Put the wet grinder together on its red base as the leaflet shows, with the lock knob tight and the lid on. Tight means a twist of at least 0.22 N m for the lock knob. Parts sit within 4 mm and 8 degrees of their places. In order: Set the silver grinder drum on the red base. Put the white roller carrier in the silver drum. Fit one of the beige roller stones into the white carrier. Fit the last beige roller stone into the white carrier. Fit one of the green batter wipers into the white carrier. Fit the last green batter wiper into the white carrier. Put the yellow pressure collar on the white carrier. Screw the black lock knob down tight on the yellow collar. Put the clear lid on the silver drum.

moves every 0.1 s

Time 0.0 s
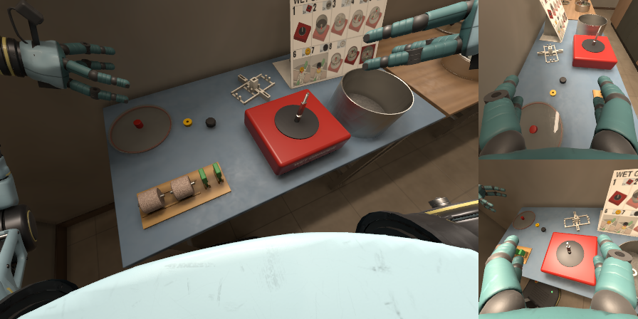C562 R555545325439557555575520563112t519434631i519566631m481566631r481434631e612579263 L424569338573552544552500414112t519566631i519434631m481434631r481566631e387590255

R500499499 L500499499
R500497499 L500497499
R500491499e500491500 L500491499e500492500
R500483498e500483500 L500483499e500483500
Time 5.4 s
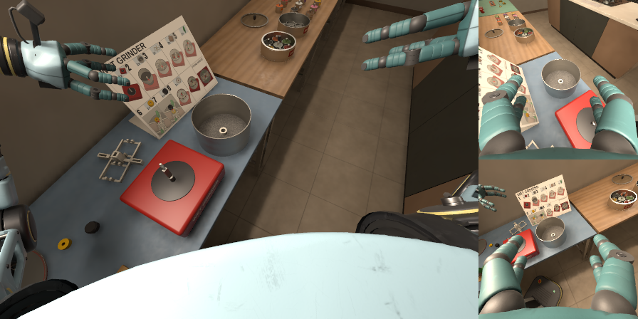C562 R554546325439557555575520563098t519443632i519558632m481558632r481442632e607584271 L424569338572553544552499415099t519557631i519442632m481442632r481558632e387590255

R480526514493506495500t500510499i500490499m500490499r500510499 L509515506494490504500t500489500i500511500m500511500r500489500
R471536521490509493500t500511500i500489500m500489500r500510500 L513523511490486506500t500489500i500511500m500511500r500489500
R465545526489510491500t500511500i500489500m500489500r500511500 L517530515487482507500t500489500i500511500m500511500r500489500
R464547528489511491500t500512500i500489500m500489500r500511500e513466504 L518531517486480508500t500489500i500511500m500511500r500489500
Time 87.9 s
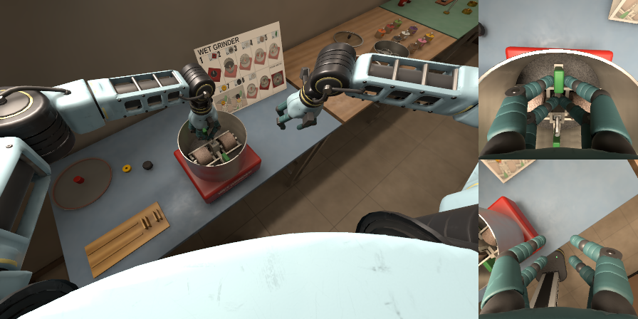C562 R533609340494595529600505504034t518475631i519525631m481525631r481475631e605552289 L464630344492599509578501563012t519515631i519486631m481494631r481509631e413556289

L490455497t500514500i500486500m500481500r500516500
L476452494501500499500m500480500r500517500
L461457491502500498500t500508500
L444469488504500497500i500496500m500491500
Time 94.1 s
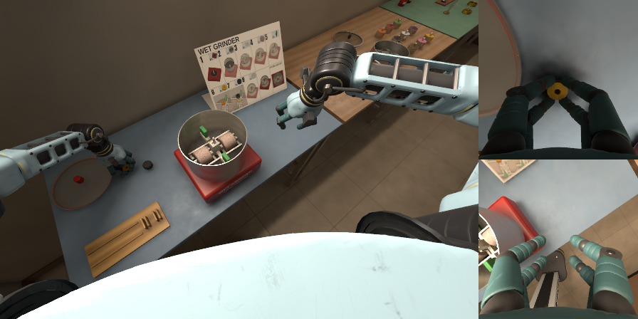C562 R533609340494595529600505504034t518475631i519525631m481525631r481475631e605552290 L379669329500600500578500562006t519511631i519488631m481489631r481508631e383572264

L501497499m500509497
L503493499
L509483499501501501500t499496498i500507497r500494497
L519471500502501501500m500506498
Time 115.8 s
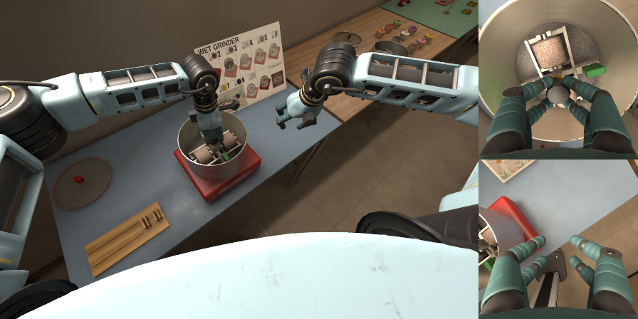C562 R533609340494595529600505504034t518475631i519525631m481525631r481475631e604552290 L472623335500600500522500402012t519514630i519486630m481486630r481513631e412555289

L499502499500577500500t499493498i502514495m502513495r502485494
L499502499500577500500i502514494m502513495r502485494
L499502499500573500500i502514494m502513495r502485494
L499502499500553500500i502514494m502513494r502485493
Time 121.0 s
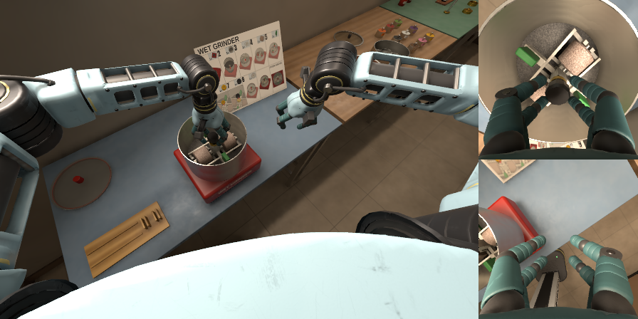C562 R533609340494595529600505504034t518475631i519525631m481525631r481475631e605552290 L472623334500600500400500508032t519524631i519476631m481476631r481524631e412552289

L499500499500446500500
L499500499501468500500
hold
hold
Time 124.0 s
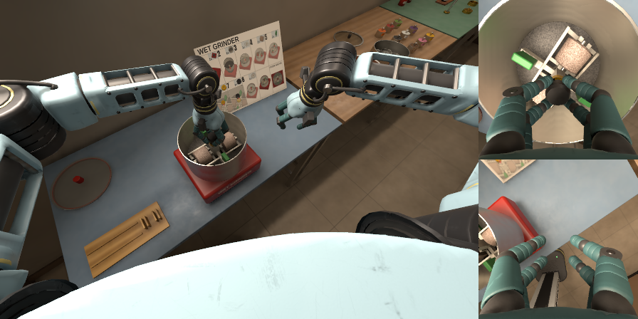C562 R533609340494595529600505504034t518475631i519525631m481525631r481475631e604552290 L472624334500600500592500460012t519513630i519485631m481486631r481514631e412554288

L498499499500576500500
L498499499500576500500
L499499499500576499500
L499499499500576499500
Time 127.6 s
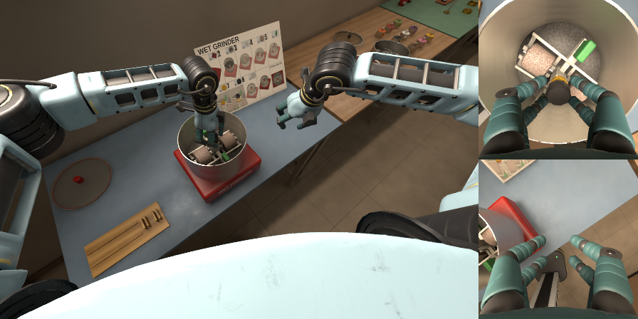C562 R533609340494595529600505504034t518475631i519525631m481525631r481475631e605552290 L472624334500600500518500598033t519525631i519476631m481476631r481525631e412554288

L499500499500424500500e502497501
L499500499500424500500
L500499499500424500500
L500499499500424500500
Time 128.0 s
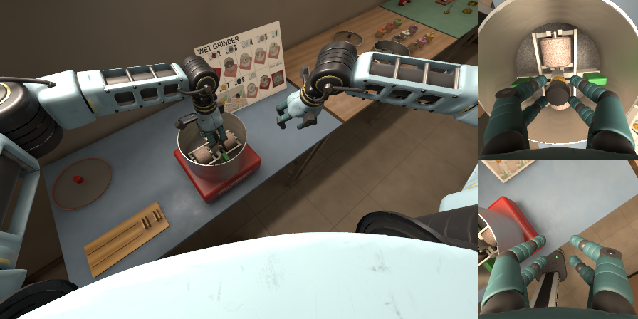C562 R533609340494595529600505504034t518475631i519525631m481525631r481475631e605552290 L472623334500600500438500578033t519525631i519476631m481476631r481525631e412553288

L499499498500425500500
L499499498500425500500
L499499498500424500500
L499500499500436500500
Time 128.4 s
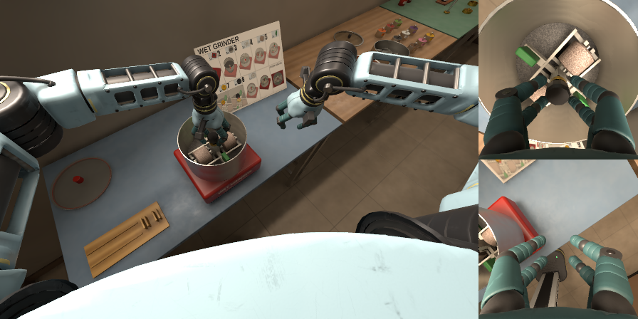C562 R533609340494595529600505504034t518475631i519525631m481525631r481475631e605552290 L472623334500600500401500516033t519525631i519476631m481476631r481525631e412552289

L499500499500459500500
hold
hold
hold
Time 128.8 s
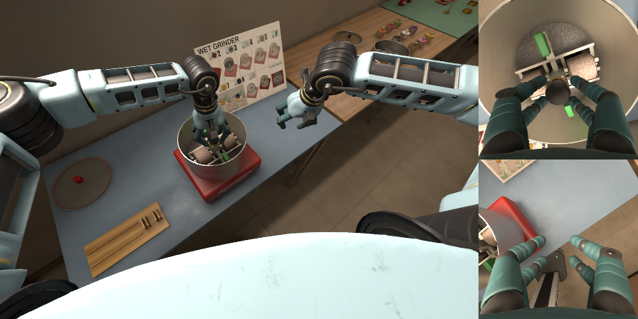C562 R533609340494595529600505504034t518475631i519525631m481525631r481475631e605552290 L472623334500600500404499471033t519525631i519476631m481476631r481525631e412553289

hold
L499499499500503499500t500495500i500505500m500505500r500494500
L499499499500508499500
L499499499500519500500i500505500r500494500
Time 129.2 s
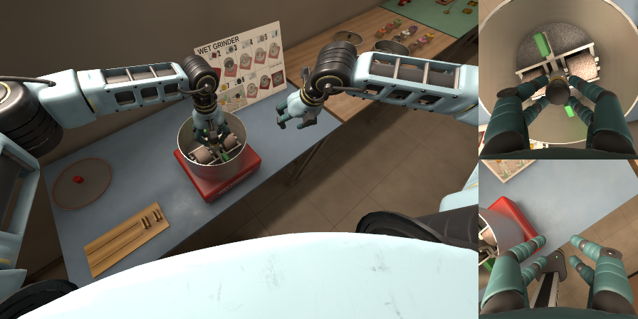C562 R533609340494595529600505504034t518475631i519525631m481525631r481475631e605552290 L472623334500600500404500473026t519521631i519479631m481479631r481521631e412553288

L500500498501532500500t500495500i500505500m500505500r500494500
L500500498501548500500t500495500i500505500m500505500r500494500
L500500498500561500500i500505500m500505500r500494500
L499499499500570500500t500495500i500502500m500505500r500499500
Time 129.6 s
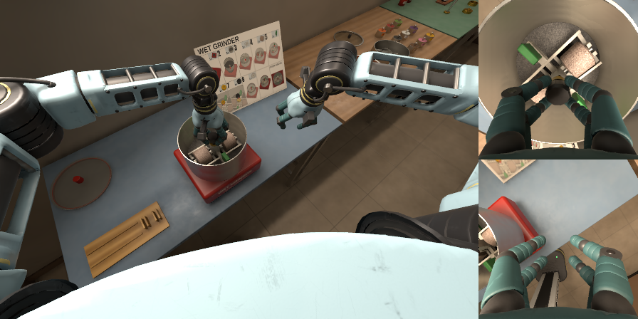C562 R533609340494595529600505504034t518475631i519525631m481525631r481475631e605552290 L472623334500600500402500518017t519516631i519483631m481483631r481516632e412553288

L499499499500574500500t500498500i500504499m500503499r500495498
L499500499500575500500t500495498i500510496m500509496r500488495
L499500498500576500500t500492496i500517493m500514494r500482492
L499499498500576500500t500491495i500518492m500515493r500482492
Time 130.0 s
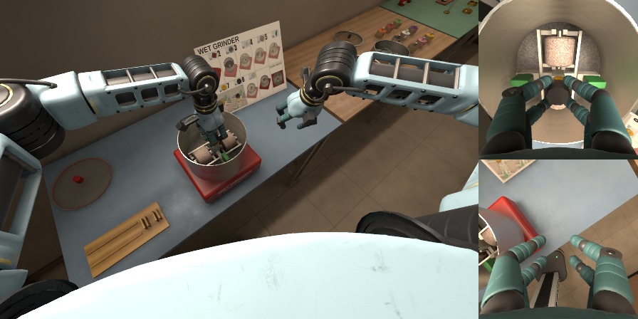C562 R533609340494595529600505504034t518475631i519525631m481525631r481475631e605552289 L472624334500600500447500585014t519514630i519484631m481485630r481515631e412554288

L499499498500576500500t499492497i500516493e502498501
L499499498500576500500
L499499499501576500500m500513495
L499499499500576500500r500484493
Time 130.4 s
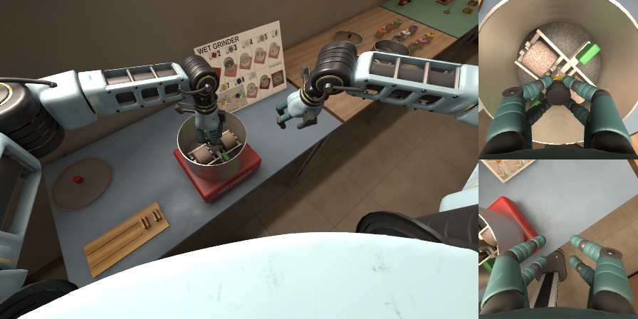C562 R533608339494595529600505504034t518475631i519525631m481525631r481475631e605552289 L472624334500600499518501598012t519513630i519485630m481486630r481515631e412553288

L499499499500576500500
L499499499500576500500
L499499499500576499500
L499499499500576499500
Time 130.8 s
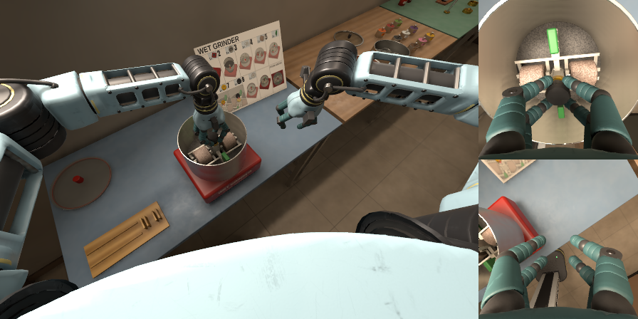C562 R533608340494595529600505504034t518475631i519525631m481525631r481475631e605552290 L472624334500600499591500543012t519513630i519485630m481486630r481515631e412554289

L499499499500576500500
L499499499501576500500
L499499499501576500500
L499499499500576500500
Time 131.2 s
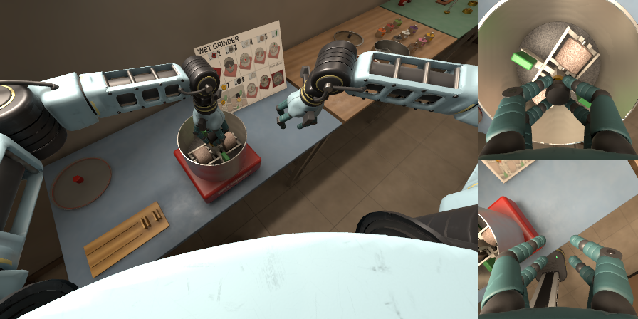C562 R533608340494595529600505504034t518475631i519525631m481525631r481475631e605552290 L472624334500600500592500460012t519513630i519485630m481486630r481515631e412554289

L499499499500576500500
L499499499500576500500
L499499499500576500500
L499499499500576500500e502497501
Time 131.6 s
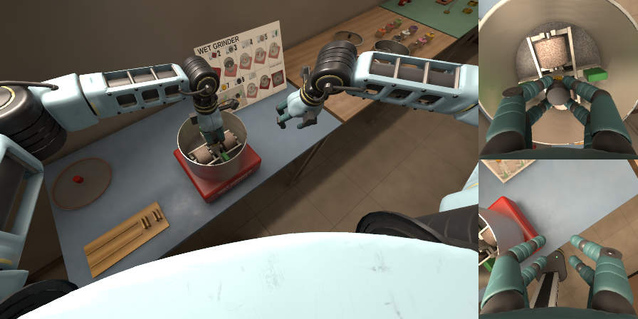C562 R533608340494595529600505504034t518475631i519525631m481525631r481475631e605552290 L472624334500600500531500405012t519513630i519485630m481486630r481515631e412555288

L499499499500576500500
L499499499500576500500
L499499499500572500500
L499499499500552500500
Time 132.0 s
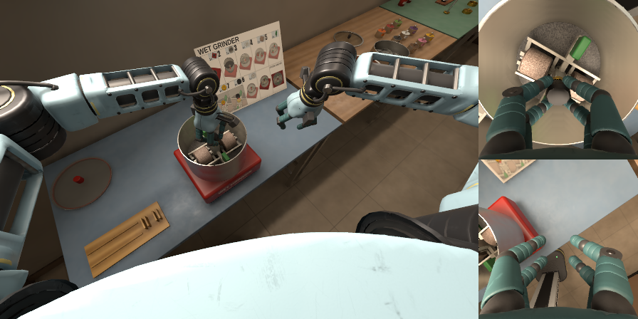C562 R533609340494595529600505504034t518475631i519525631m481525631r481475631e605552290 L472624334500600500450500413012t519513630i519485630m481486630r481515631e412554289

L499498499500530500500
hold
Lt500495498i500513495m500511496r500486495
Lt500496498i500511496m500509496r500488495
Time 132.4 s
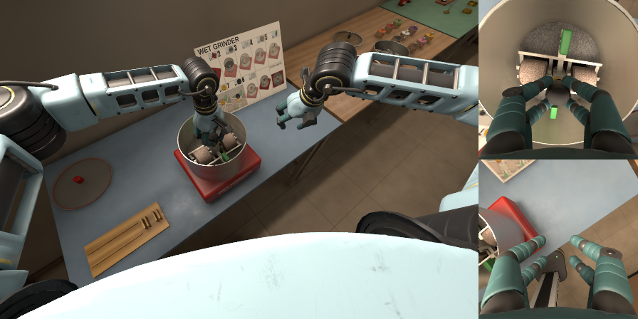C562 R533609340494595529600505504034t518475631i519525631m481525631r481475631e605552290 L472624334500600500430500429012t519513630i519485630m481486630r481515631e412554288

Lt500494498i500513495m500511496r500486495
L499499499500498500500t500497499i500507498m500506498r500493498
L499499499500495500500t500499500i500501500m500499500r500499500
L499499499500486500500t500502500i500498500m500498500r500502500
L499499499500475500500t500504500i500496500m500496500r500504500
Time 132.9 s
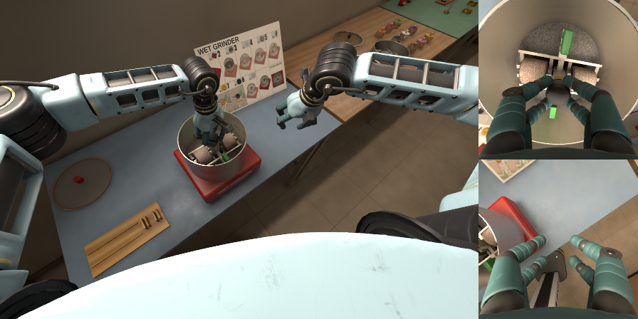C562 R533609340494595529600505504034t518475631i519525631m481525631r481475631e605552290 L472624334500600500432500427014t519514630i519484631m481485630r481516631e412554289

L499499499500460500500t499508500i500492500m500492500r500509500
L499499498500445500500t499509500i500491500m500492500r500509499
L499499498500434500500i500495500r500506499
L499500498500428500500t500503500
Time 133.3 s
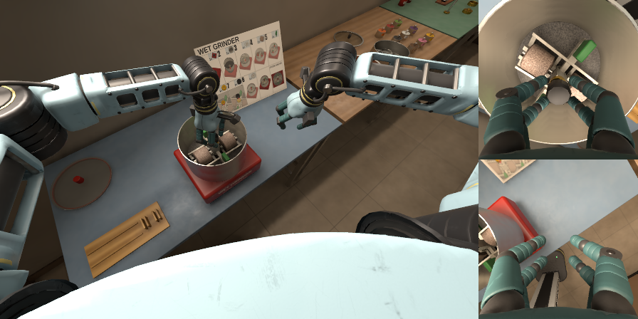C562 R533609340494595529600505504034t518475631i519525631m481525631r481475631e605552289 L472624334500600500481500402032t519524631i519476631m481477631r481524631e412554288

L499500498501425500500r500500501
L499500498501424500500r500499500
L499499499501424500500
L499499499500424499500e500497500
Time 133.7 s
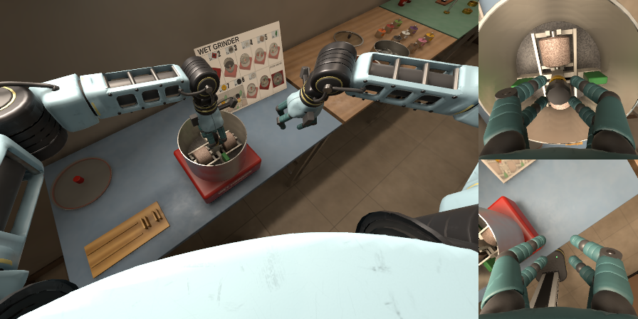C562 R533609340494595529600505504034t518475631i519525631m481525631r481475631e605552290 L472624334499600500560500420033t519525631i519476631m481476631r481524631e412555288

L500499499500424499500
L500499498500424500500
L499500498500424500500
L499500499500424500500
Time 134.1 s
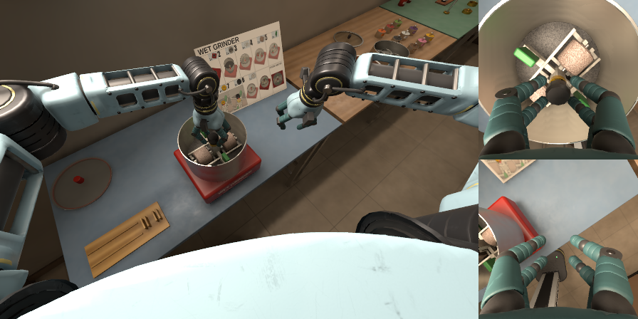C562 R533609340494595529600505504034t518475631i519525631m481525631r481475631e605552290 L472624334500600500600500492033t519525631i519476631m481476631r481524631e412554288

L499500499500424500500
L499499499500425500500
L499499498500425500500
L499499498500424500500
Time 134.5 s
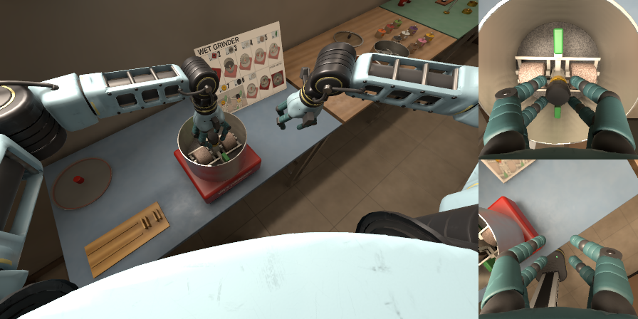C562 R533609340494595529600505504034t518475631i519525631m481525631r481475631e605552290 L472624334500600500572500569033t519525631i519476631m481476631r481524631e412554288

L499499498500424500500
L499499499500424500500
L499500499500424500500e502497501
L499500499500424500500
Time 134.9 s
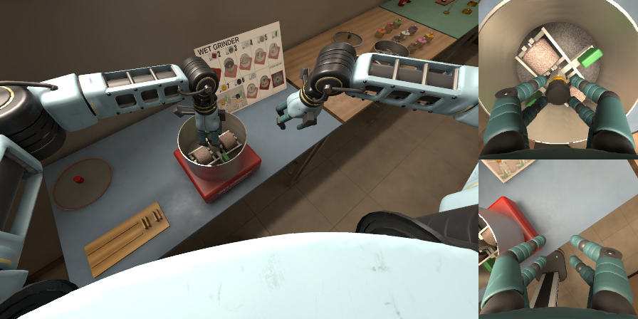C562 R533609340494595529600505504034t518475631i519525631m481525631r481475631e605552290 L472624334500600500496500600033t519525631i519476631m481476631r481524631e412554288

L499500498500424500500
L500499498500424500500
L500499498500424500500
L499499499500424500500
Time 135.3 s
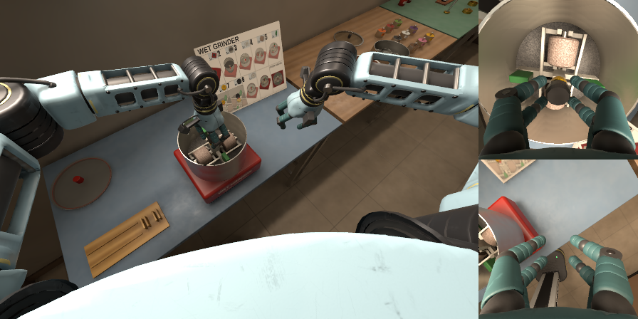C562 R533609340494595529600505504034t518475631i519525631m481525631r481475631e605552290 L472624334500600500423500563033t519525631i519476631m481476631r481524631e412553288

L499499499500424500500
L499499499500425499500
L499500499500437499500
L499500499500459499500
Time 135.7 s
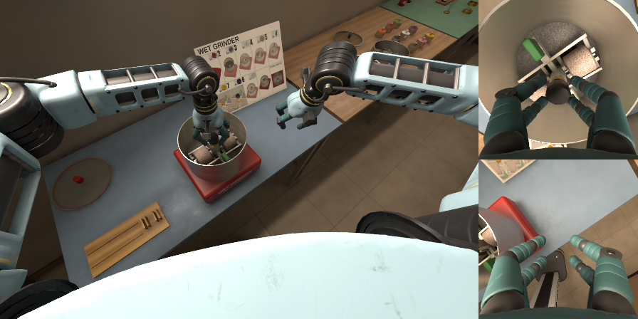C562 R533609340494595529600505504034t518475631i519525631m481525631r481475631e605552290 L472624334500600500400500495033t519525631i519476631m481476631r481524631e412553288

hold
hold
L499499498
hold
